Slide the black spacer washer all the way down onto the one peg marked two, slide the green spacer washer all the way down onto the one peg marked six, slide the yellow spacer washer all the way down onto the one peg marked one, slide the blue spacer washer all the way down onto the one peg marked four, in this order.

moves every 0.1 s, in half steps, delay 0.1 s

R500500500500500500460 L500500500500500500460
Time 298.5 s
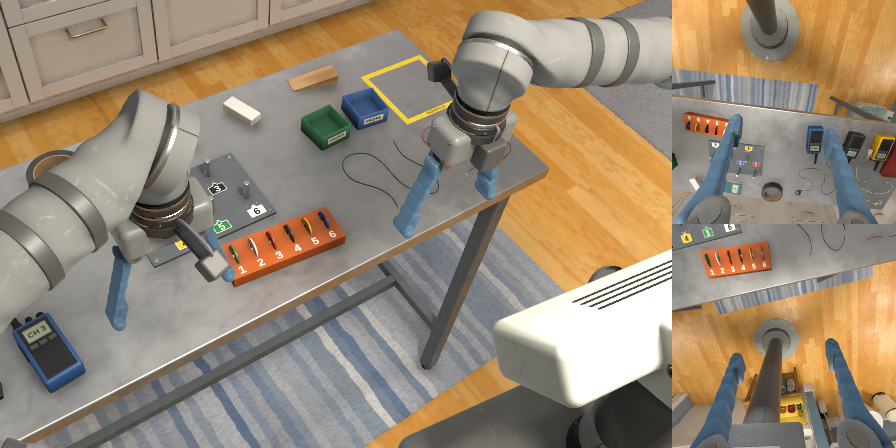C551 R553681406500600500584500554124e634628424 L468686370500600500416500446124e427627297

R494506504500500500460 L500502502500498498460
R486514509500500500460 L502504508498494494460
R469530522500500500460 L505510518497488488460
R452546533502502500460 L507516528495480480460
R434562544502502502460 L510522536493474476469
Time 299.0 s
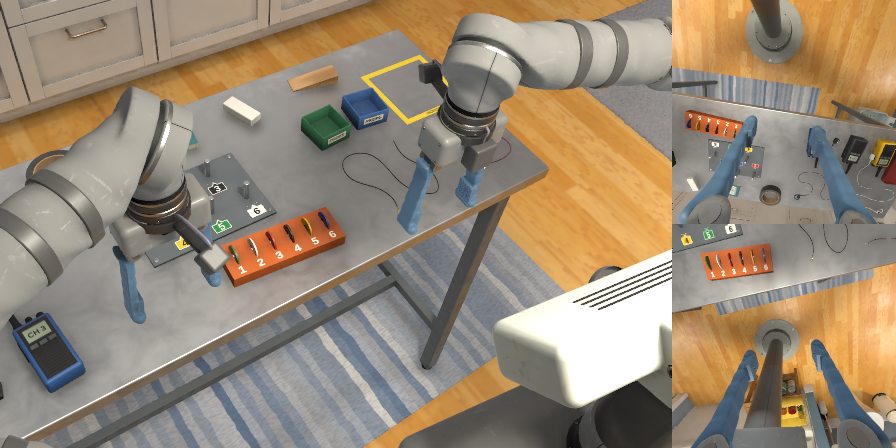C551 R551683408500600500584500553084e632629425 L468686371503600499417502444083e427628298

R427570550502502502460 L510526542493470472500
R423574552502502502460 L510526544492468470500
R421576554502502502460 L510526546492466468500
R419576552502502502475 L510526546492466468500
R419576554 L512526545492466468500
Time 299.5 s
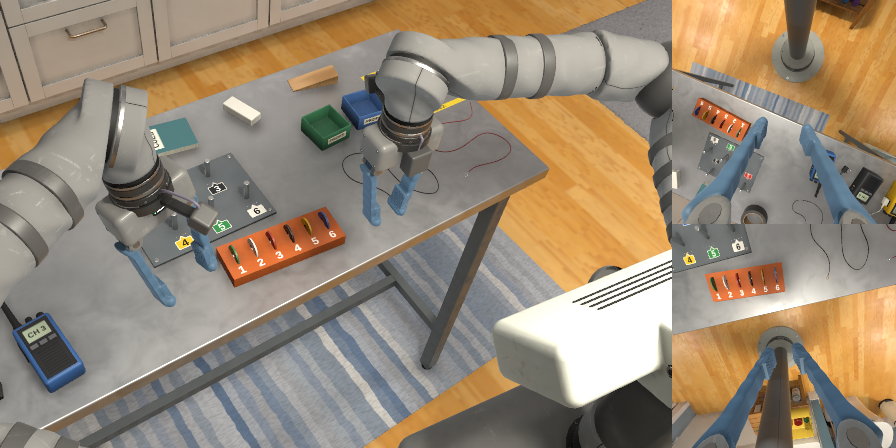C551 R534699419500600501585500552019e618636428 L471692381526596496436514425052e426634304

R421576552504502504500 L512526545492466470500
R421576554 L510524546492466470500
R421576554 L510526546492466470500
R421576554502502502500 L510526546494468468500
R421578552504502502500 L510526546494468468500
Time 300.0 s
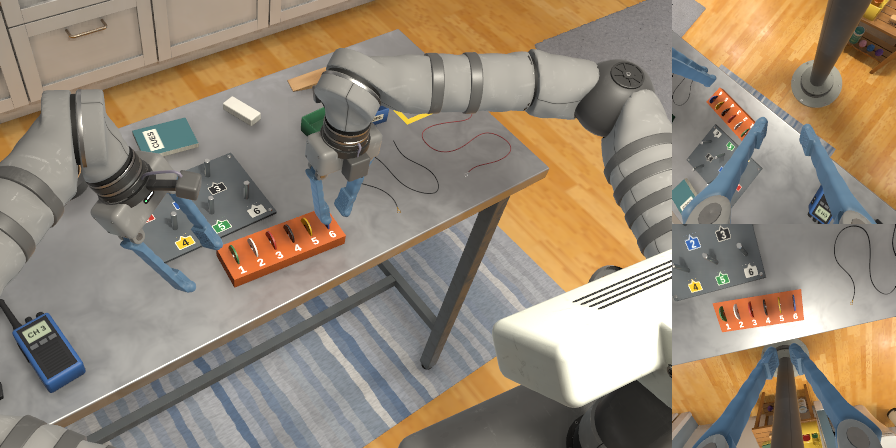C551 R517715431499600501586500551018e602645428 L473697391548588499461520410052e425643309

R427580550e425560484 L510524546492466468500
R438574541504502504500 L511524548492466468500
R456560530 L511524548492466470500
R473540517 L511524548492466470500
L510524546492466470500
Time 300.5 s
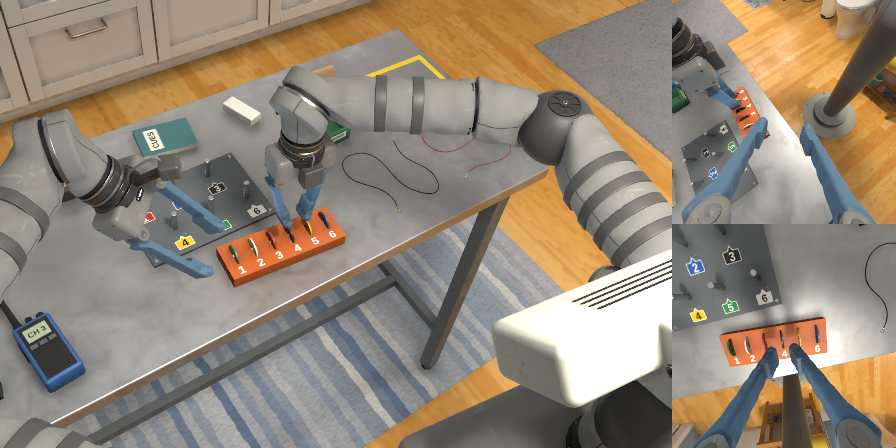C551 R504730439499600503587500550018e587656425 L475702400565576507486521403052e425652312

R494508502 L510524546492466468500
L509524548494466468500
L509524548494466468500
L509524548492466470500e502538500
L509524548492466470500
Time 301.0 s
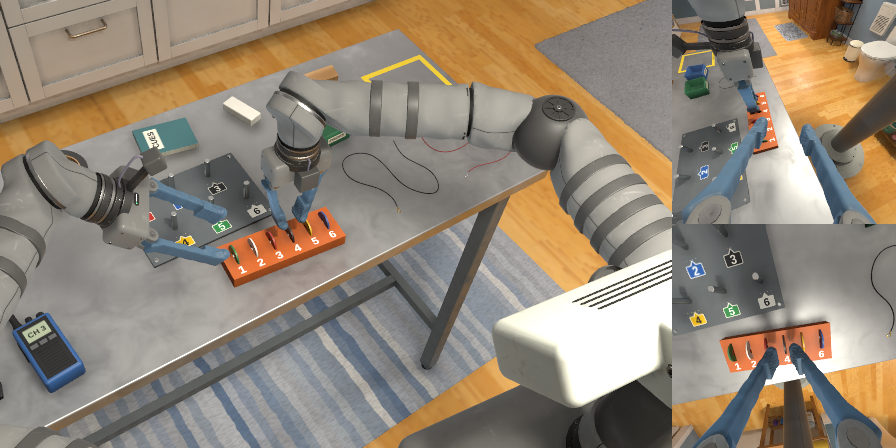C551 R502732440498600503587500550018e586658424 L478708411578559522517514402052e425662314

L509524548492466470500
L508524546492468470500
L506522544492468470500
L506518538495472474500
L503514528497478482500
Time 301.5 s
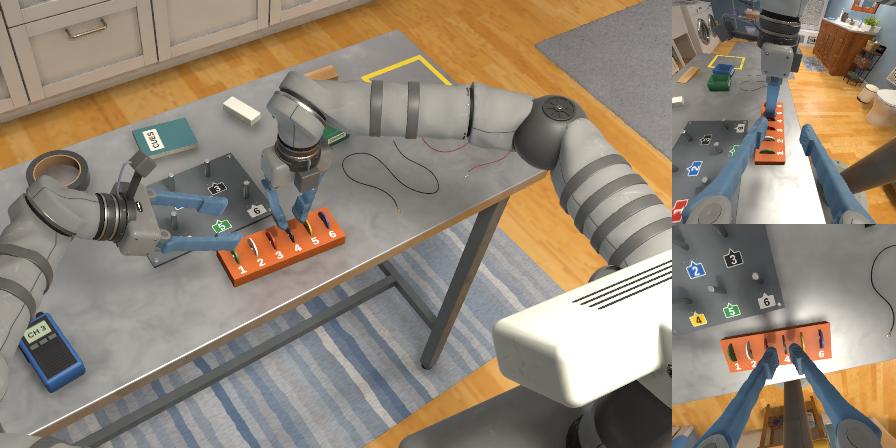C551 R502732440498600504587500550018e586658424 L480713421582543538541501409052e426671314

L503508518497488488500
hold
L500502504500498498500
hold
hold
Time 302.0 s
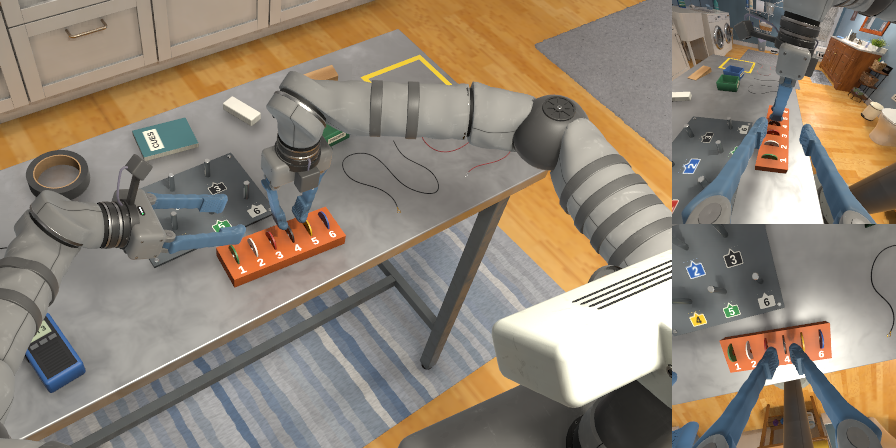C551 R502732440498600504587500550018e586658424 L480714424582538543548496412052e426675314

R500502500
R502516500
R502530500498500498500
R502540500
R500540500
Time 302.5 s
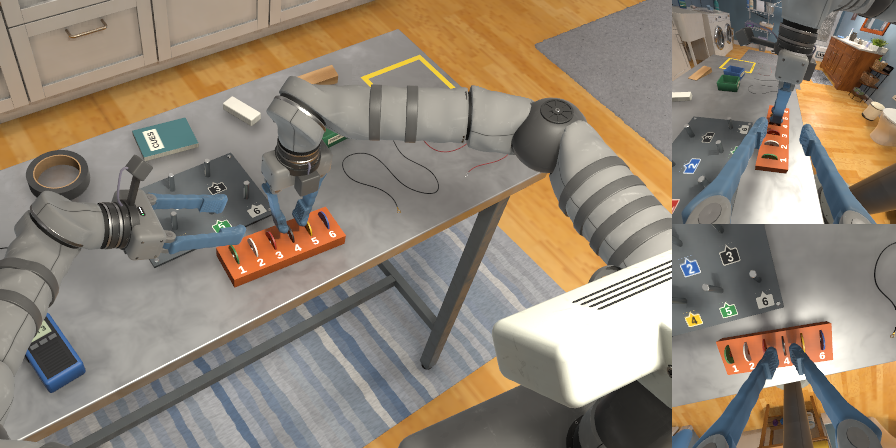C551 R503736440499600503587500550018e586659424 L480714424582538543548496412052e426675314

R500534500
R500524500500500500482
R500512502502500502500
hold
hold
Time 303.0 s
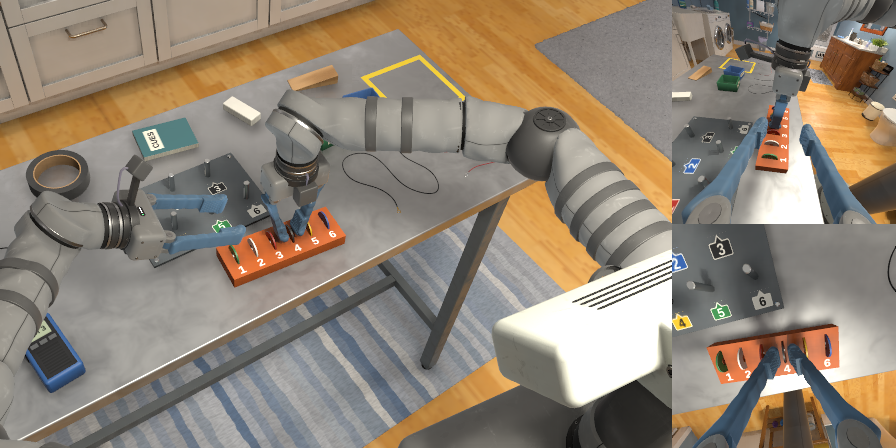C551 R503741440498600503587500550004e585663424 L480714424582538543548496412052e426675314

R500500500
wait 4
R500492500
R500480500
R500462500
R500448500
R496446498498500502500
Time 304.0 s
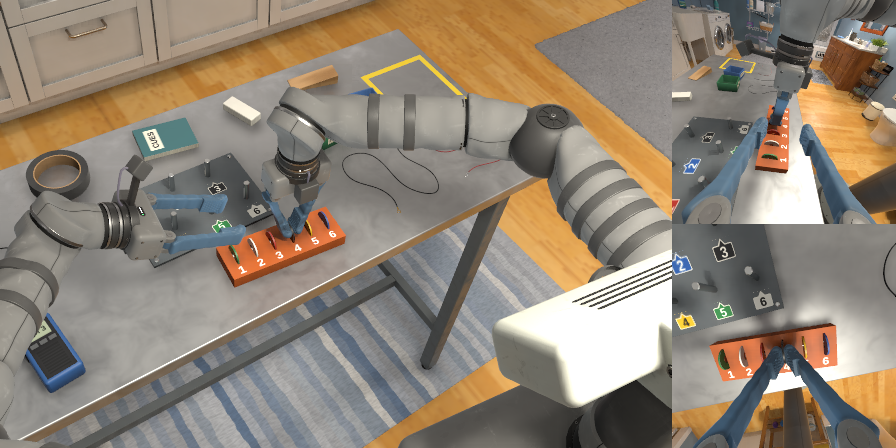C551 R503738440498600503587500550002e586661424 L480714424582538543548496412052e426675314

R494452494494500506500
R485464489489500515500
R479474485483500523500
R475480479480500529500
R471482478478502533500
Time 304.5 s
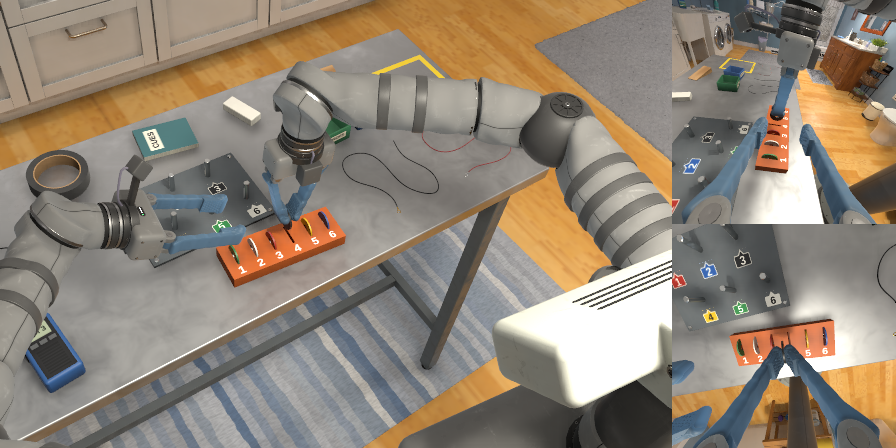C551 R501729439491600498586509550002e589658425 L480714424582538543548496412052e426675314

R469480474476502535500
R469480476474502537500
R469478476474500537500
R469478476474500539500
R467478476474500537500e536566500
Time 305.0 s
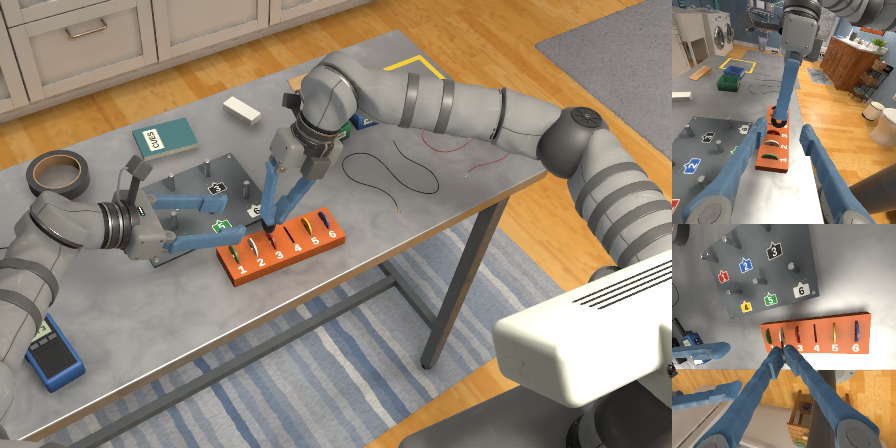C551 R494725434466592481581539544002e598667428 L480714424582538543548496412052e426675314

R469478476474502537500
R471478476476502535500
R473480479478502533500
R479484485481500527500
R485488489487500521500
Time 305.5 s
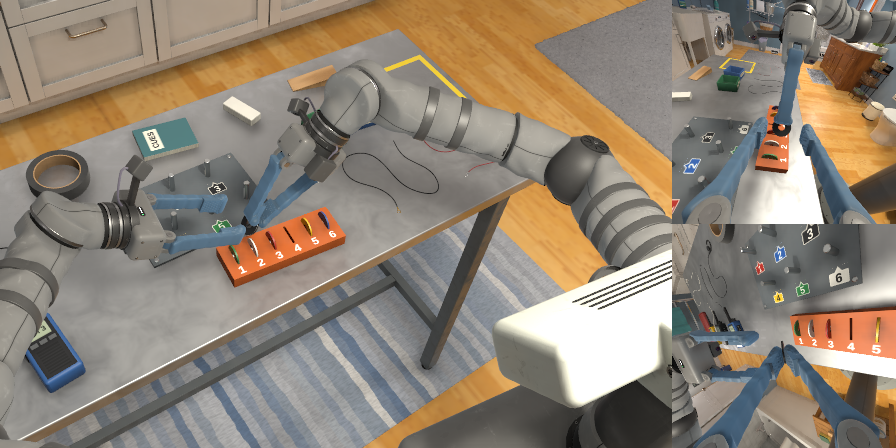C551 R487720428443575467567566534002e604680427 L480714424582538543548496412052e426675314

R492494494
hold
hold
hold
L508510504
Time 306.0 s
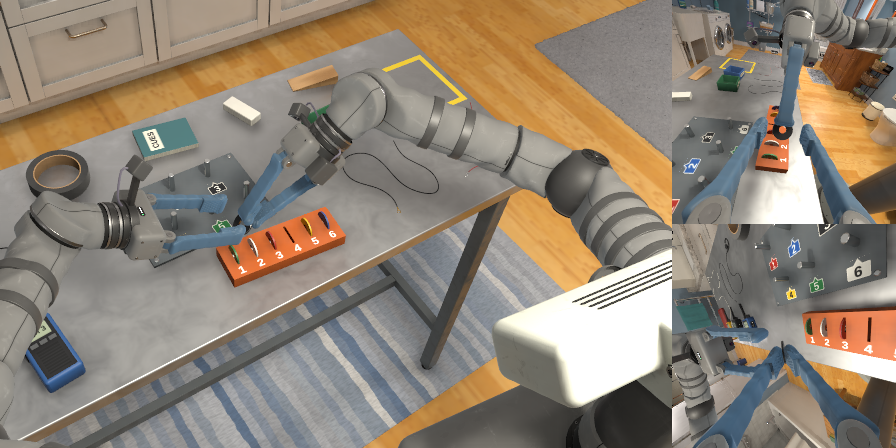C551 R485718427437568463560574530002e606684426 L480714424582538543548496412052e426675314

L517520509502500498500
L525528513
L523530513
L519522509
L512516505500500500460
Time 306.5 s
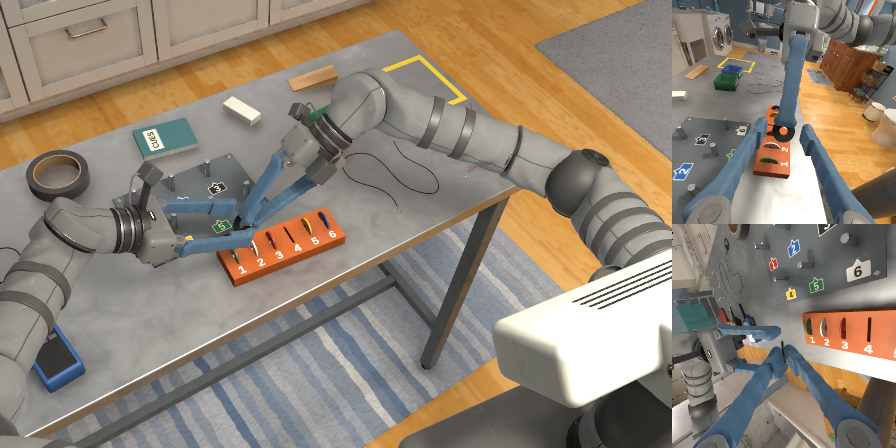C551 R485718427437568463561574530002e606684426 L484719426582537543548497412052e427678316

L506508504500500502460
L502504502500500502460
hold
L500500500500500500460
L500500500500500500490
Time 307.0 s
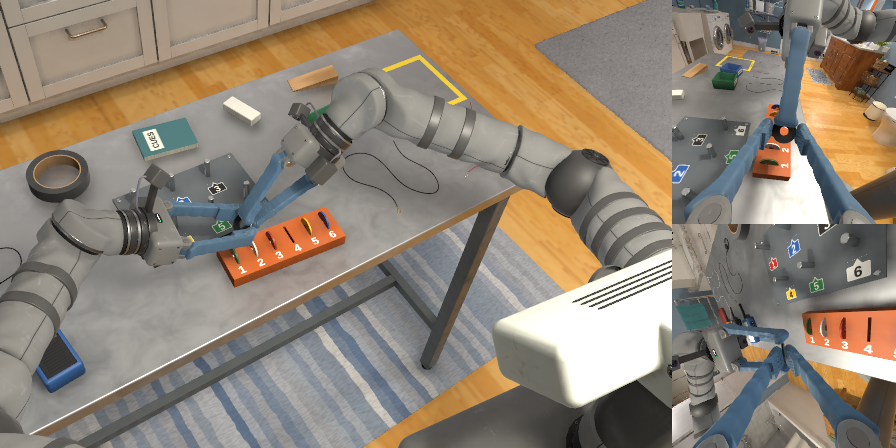C551 R485718427437568462561574530002e606684426 L485720427582538543548497412035e428679317

L500500500500500500490
L500500500500500500490
hold
hold
hold
hold
hold
R500500500500500500512
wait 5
R502496500
R506492504
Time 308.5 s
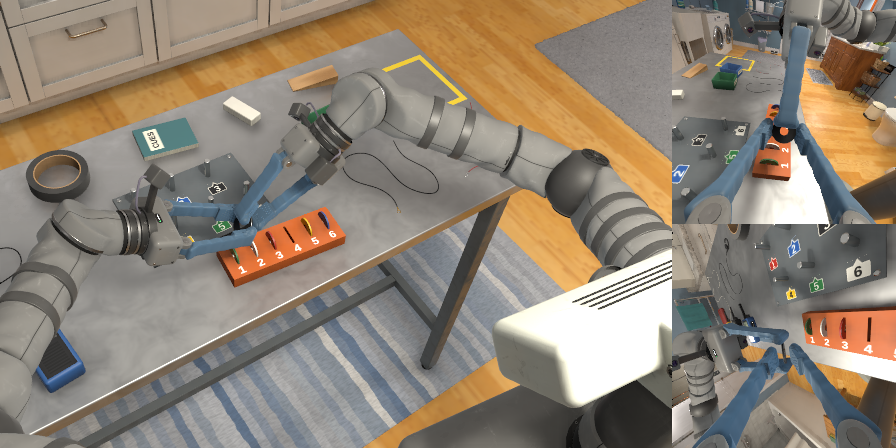C551 R485718427437568462561574530018e606684426 L485720427582538543548497412035e428679317

R514484507 L498500502498498500500
R521478513 L494500506498496502500
R521478513 L487504515492492506500
R515486509502500498500 L475510527487484511500
R504498504505500490500 L464514542483476515500
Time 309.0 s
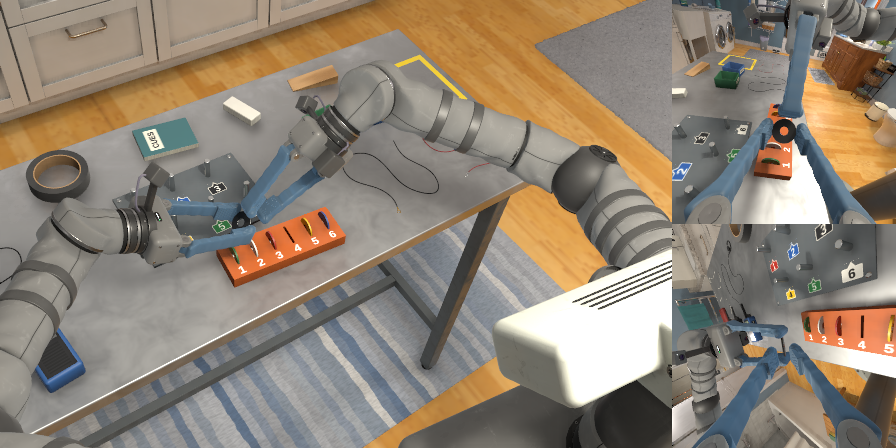C551 R488715429437568463561574530018e608683427 L484721428580539544550496413035e428678317

R494512500513500481500 L455516552479470519500
R488520497518498471500 L449516557477466521500e506446534
R484526497524498465500 L447516559475466521500
R484528499526500463500 L445518559475464521500
R482528497528500460500 L447518559473464521500
